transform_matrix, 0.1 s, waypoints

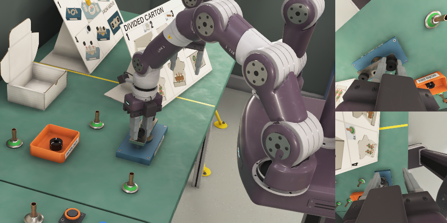R 326 -285 190, -1 0 -100, -100 7 1, 64. L 417 -74 71, -1 1 -100, 76 65 0, 28. Base. Camera 276 1213 948, 5 -85 -52, -98 -13 12
right matrix: -0.071 -0.997 -0.010 0.326 -0.997 0.071 -0.004 -0.285 0.005 0.009 -1.000 0.190; gripper: 0.064
left matrix: -0.647 0.762 -0.006 0.417 0.762 0.647 0.007 -0.074 0.009 0.000 -1.000 0.071; gripper: 0.028
base: 0.000 0.000 0.000

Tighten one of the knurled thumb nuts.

right matrix: -0.071 -0.997 -0.010 0.327 -0.997 0.071 -0.004 -0.286 0.005 0.009 -1.000 0.189
left matrix: -0.644 0.765 -0.001 0.417 0.765 0.644 0.012 -0.074 0.010 0.007 -1.000 0.066; gripper: 0.019
base: 0.001 0.000 0.000
